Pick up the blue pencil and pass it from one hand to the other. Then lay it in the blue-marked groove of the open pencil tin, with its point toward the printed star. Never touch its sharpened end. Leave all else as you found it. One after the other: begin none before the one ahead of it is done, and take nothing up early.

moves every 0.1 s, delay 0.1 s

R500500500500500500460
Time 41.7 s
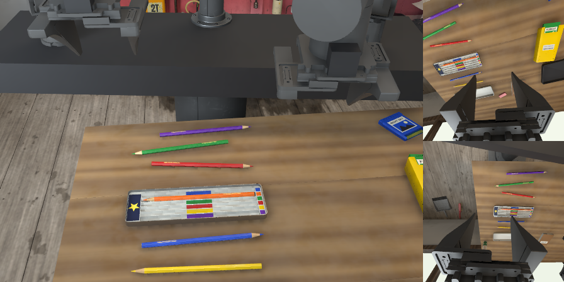C539 R464575385501600500600499497075 L534584367501600499600499495075

R504505490498497499460
R510512474495493496469
R520523458493483494500
R531536444492471493500
R536544438491459491500
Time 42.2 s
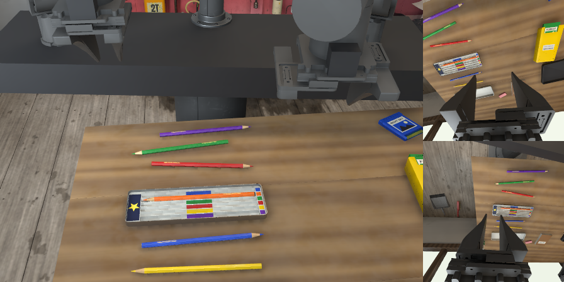C539 R465578381502600499600498503028 L534584367501600499600499495075

R534546442491450491500
R530543449491445491500
R528540455491443491500
R526537457491442491500
R524536458491442491500
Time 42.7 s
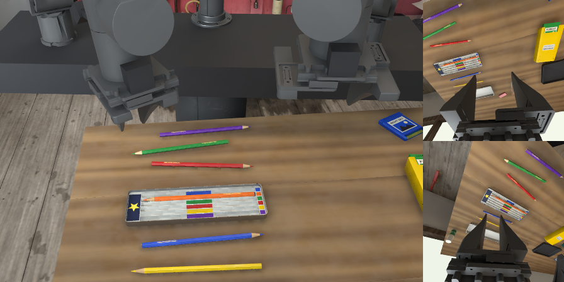C539 R474593364511599496586493550028 L534584367501600499600499495075

R523536460491442491500
R521536463491443491500
R520535466491443491500
R519534469491443491500
R516533470491447491500
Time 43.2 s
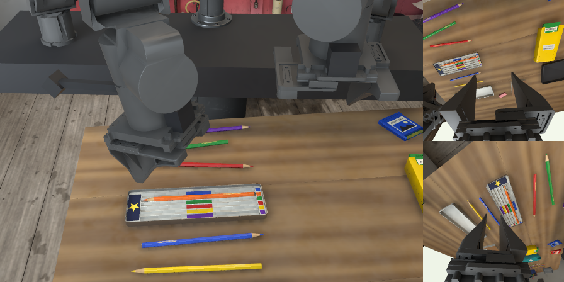C539 R479605353520598498543493590028 L534584367501600499600499495075

R514532471492453492500
R511534471493462493500
R510537472494471494500
R507538476496480495500
R504535484499488497500
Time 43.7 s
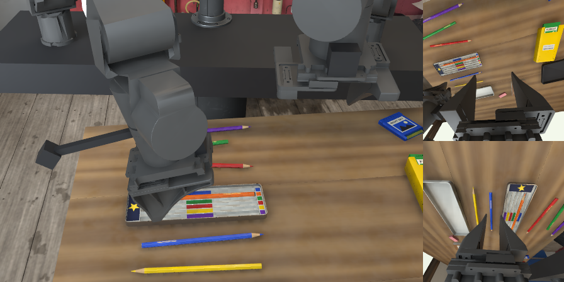C539 R482616346525597502500498600028 L534584367501600499600499495075

R502527490
hold
R504509494
hold
hold
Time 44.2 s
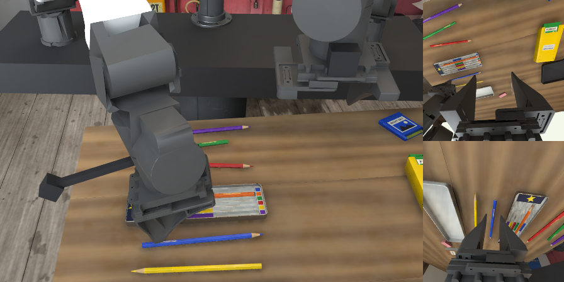C539 R481623344525597504493498600028 L534584367501600499600499495075

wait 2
R505512499500500499500
R506519502
R505526505500500500500
R503532507501501501500
R499535511503501502500
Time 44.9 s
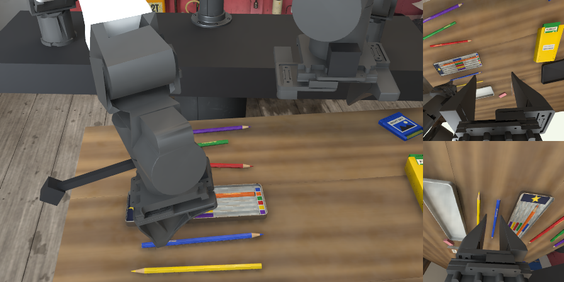C539 R483623343527596502492500600028 L534584367501600499600499495075

R498534513504501503500
R498529512
R498522509
R499518507
hold
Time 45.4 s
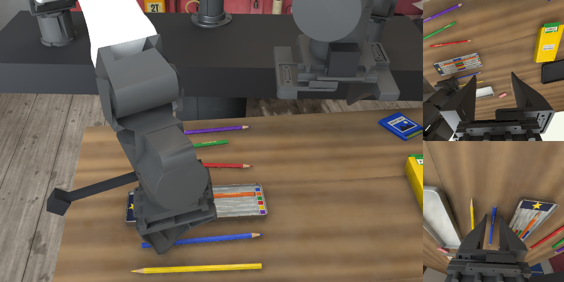C539 R483629345525597504492498600028 L534584367501600499600499495075

hold
R499517507502500502472
hold
hold
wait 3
R503492498498500499500 L486502491497498504460
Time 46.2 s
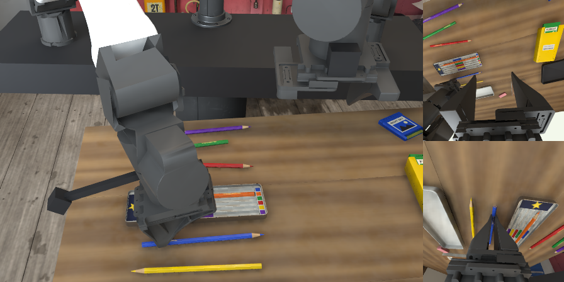C539 R483629345525597504493498600007 L534584367501600499600499495075

R509470491495502496500 L470502480493497508460
R515454489495511487500 L449494464480496518464
R521442487497522478500 L431484449467497528500
R524435483496532469500 L424475445458498535500
R525437479496539463500 L427466448453498539500
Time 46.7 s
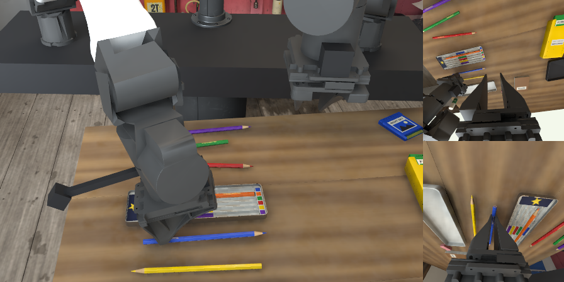C539 R484625345529596502498499600007 L527584362494599490600506497028

R519447479497542462500 L436457455453498541500
R515455481498542462500 L441452457452497541500
R514459486499541462500 L445453461453498541500
R515457488498540461500 L449455467454498540500
R516452488497539460500 L455461471455498539500
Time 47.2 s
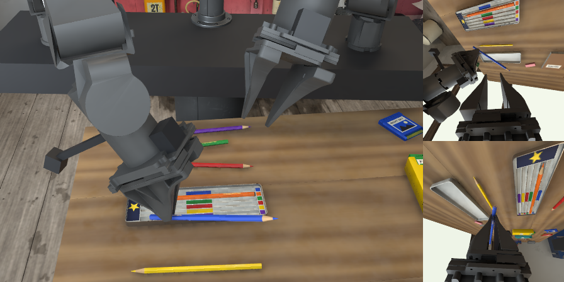C539 R486611341556581481539495592007 L510578351461576448592539488028

R516448488496539459500 L462469475458497536500
R514452491496539461500 L473494484468496528500
R511460497497538465500 L481518493479496520500
R506475506500533472500 L479530492488497513500
R501488513502529479500 L476534490495499507500
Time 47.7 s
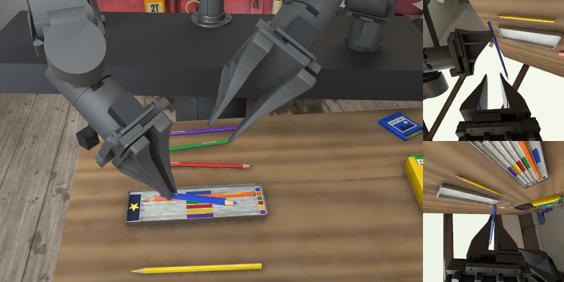C539 R488604344567559455569473568007 L500579346445538426577558473028

R502494515503521486500 L476523488
R505495516502514490500 L479507487
R507490508500508493500 L482493486495499505500
hold
R504484496 L489487489
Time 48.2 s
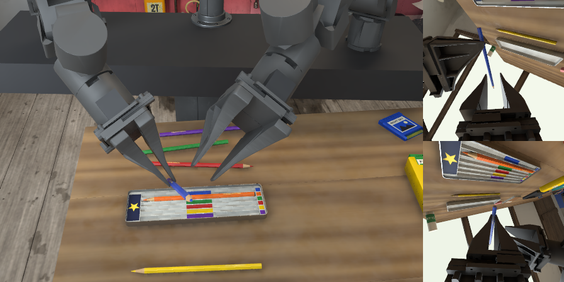C539 R488607352563554445577459548007 L495592345444537426576559472028

hold
hold
hold
hold
L491496493498498504500
L488497492498498506500
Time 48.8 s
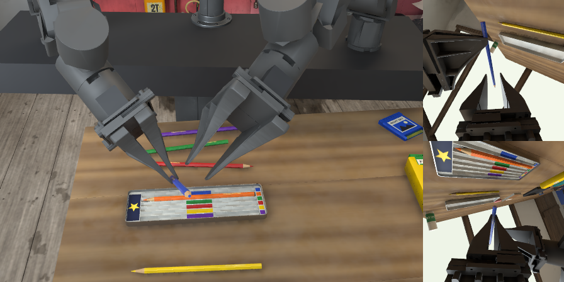C539 R488605352564552443577457547007 L494590344443534425575560471028

L484503491499498506500
L482509491500498505500
L481510491
L482508492
L485503492499499503500
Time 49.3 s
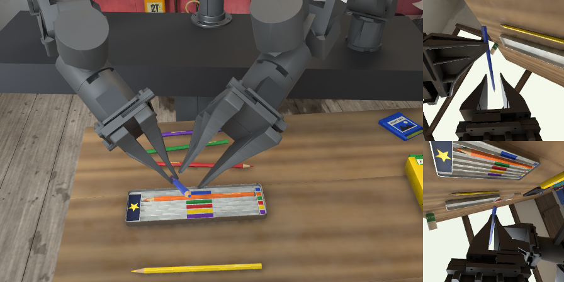C539 R488605352564552443577457547007 L491593343443534425573562473028

L487499492
hold
hold
hold
hold
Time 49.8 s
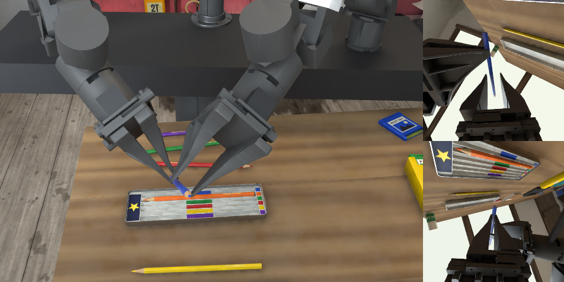C539 R488605352564552443577457547007 L489595342443534425573563473028

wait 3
L493497496499499502473
hold
hold
L495500495499499501500
hold
hold
R501490499497501498522
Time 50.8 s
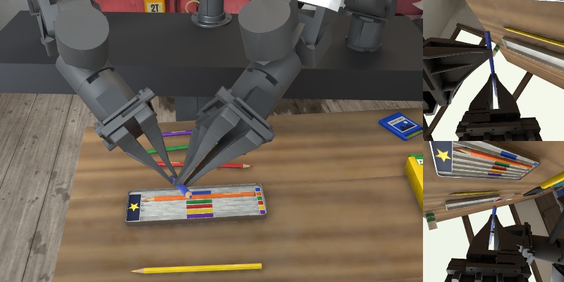C539 R488605352563552443577457547007 L489594342443533425573563473006

hold
hold
L496499496
R493496507502501501500
R479506522511499506500
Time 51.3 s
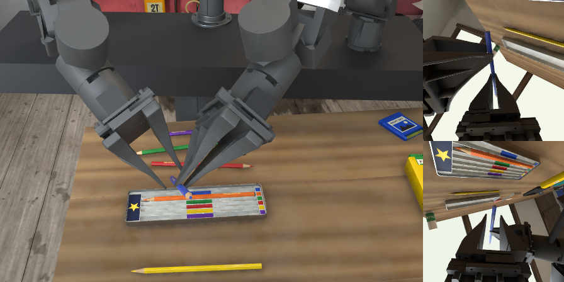C539 R488605352563552443577457547029 L489594342443533425573563473006

R460509538521501513500 L497499502498501499500
R441506553532506522500 L499499513497505496500
R430497559538510528500 L505508530498514489500
R429485559540512533500 L513523550501526479500
R434478552540513534500 L518529560503536471500
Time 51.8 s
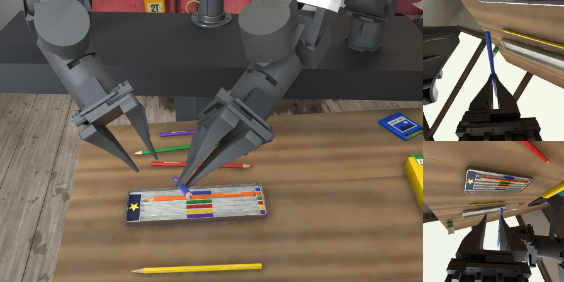C539 R476605361552572453585460533029 L489596344442535427574560470006

R437476546540513535500 L517523556502543466500
R436480543540514534500 L516518549501546465500
R435483540538514533500 L515515548500548465500
R436490531534513530500 L514516543500549465500
R439498519528510525500 L515521540502548465500
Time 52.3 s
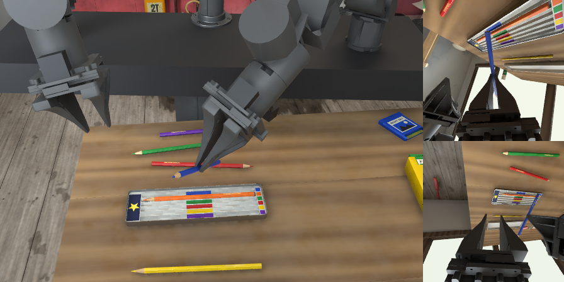C539 R457595369517597481599485507029 L494605361433561458570532436006

R443499514521507519500 L516524538503548465500
R448498514514505514500 L516523535503548466500
R455497517509503509500 L514525531502547466500
R465497518506501506500 L515526525501545466500
R476497516504500504500 L508524515497540469500
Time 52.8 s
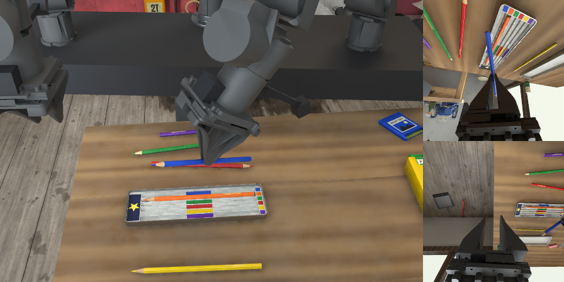C539 R441595372501600497600499496029 L496608366443580483543511411006

R484497514 L495520502493534476500
L491524498492528482500
L495534503494521487500
L502540508498514489500
L509538511501509491500
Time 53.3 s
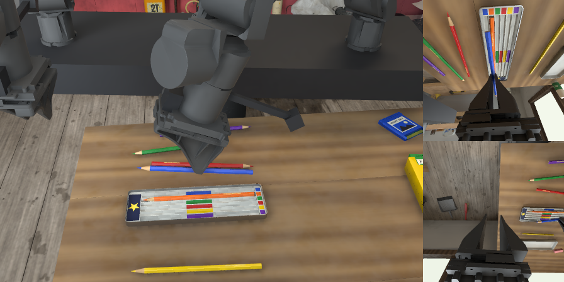C539 R438596375499600500600501496029 L493615368457590494512499401006

L509530509501505493500
hold
hold
hold
L502511503
hold
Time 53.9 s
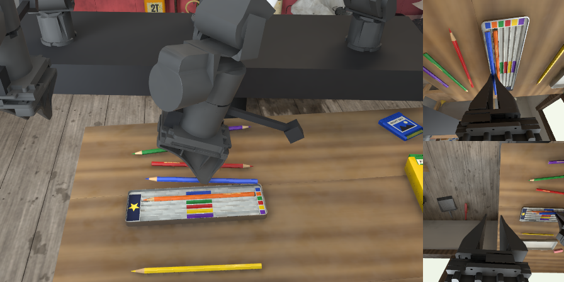C539 R437596375499600500600501496029 L494621370462592496508500400006

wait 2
L497509500499501499500
L493508497498500500500
L491512497
L490515497499500500500
L491516497
L492514497
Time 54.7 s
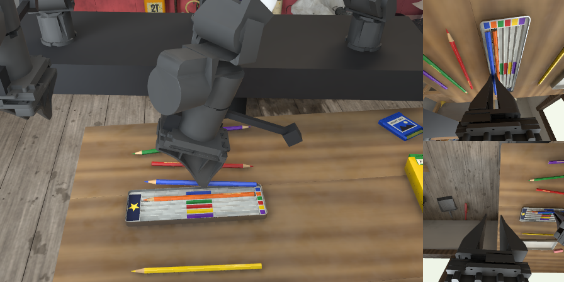C539 R437596375499600500600501496029 L494623370462593496508499400006

L492510496
L492507496
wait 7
L489490494496499503500
L486476492495499505500
L484472492495500508500
L484474494496500509500
L488491498499500506500
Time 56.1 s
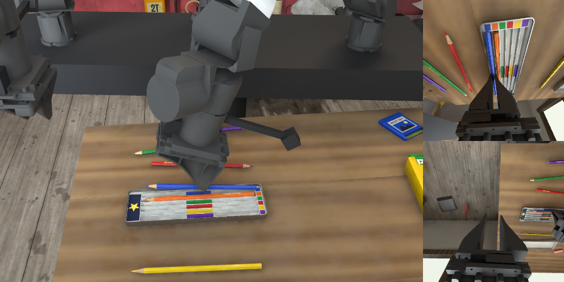C539 R437596375499600500600501496029 L494623369462592496508499400006

L493510504503500502500
L498519508505500500500
L500520509505500499500
hold
L498512505
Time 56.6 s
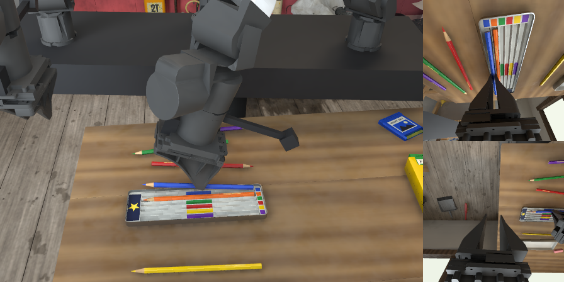C539 R437596375499600500600501496029 L493625370462592498508501400006

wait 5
L497508504502500501510
L497508504502500501504
hold
hold
L497508504
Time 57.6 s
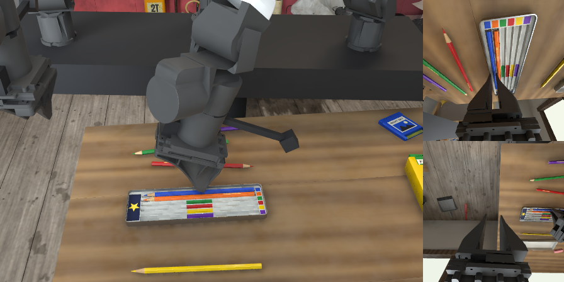C539 R437596375499600500600501496029 L493625370461592498508501400010

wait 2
L491490499499500503500
L489473497497500505500
L497461502500500502500
L509450508503501499500
L520441514505501497500
L527438517
L528440515502502499500
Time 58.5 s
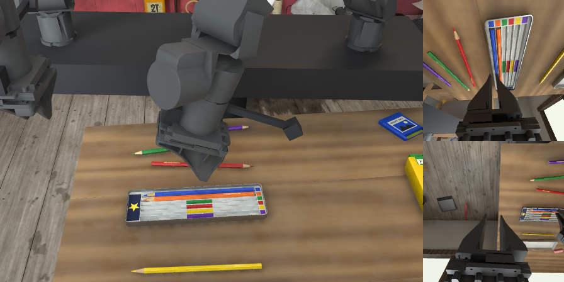C539 R437596375499600500600501496029 L495618371462593499508502400010

L528446512500501501500
L528459510500501501500
L526474511501500500500
L519487510
hold
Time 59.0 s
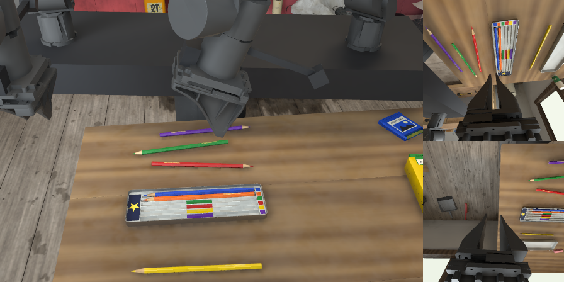C539 R437596375499600500600501496029 L502599373461592496508500400010

L509497507
hold
L500500500500500500500
hold
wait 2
L499499499500500500540
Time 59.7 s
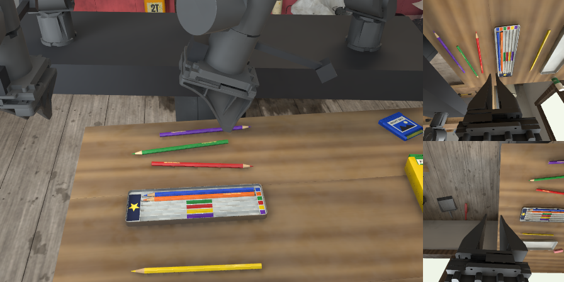C539 R437596375499600500600501496029 L504599374462592497509501400010

hold
hold
hold
L500499499
hold
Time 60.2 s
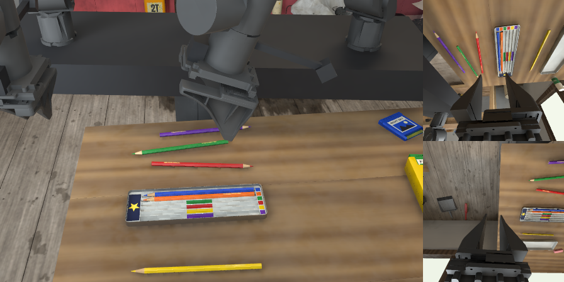C539 R437596375499600500600501496029 L503599374462592497508501400050

hold
hold
hold
hold
hold
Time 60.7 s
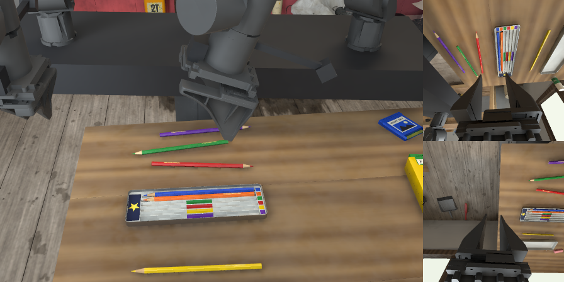C539 R437596375499600500600501496029 L504599374462592497509501400050

done
